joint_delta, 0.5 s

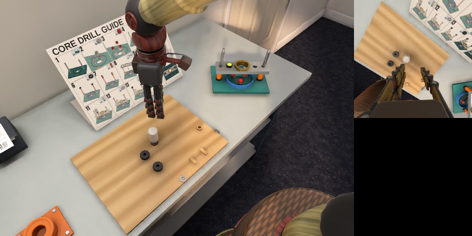R joints -2 5 22 99 -1 53 -35, 551 16 172, 0 -1 -100, 61 -79 1, 46. Torso joints 131. Camera 170 294 700, 46 -42 -78, -69 -72 -1

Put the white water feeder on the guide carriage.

R464523528508504442516500
